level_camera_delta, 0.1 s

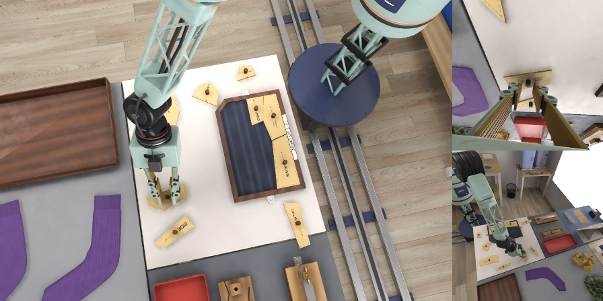R -164 997 139, 2 86 -52, 100 0 3, 30. Base. Camera 1033, 2 96 27, 100 -2 0

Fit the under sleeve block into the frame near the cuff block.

R500500500500500500470 B500500500
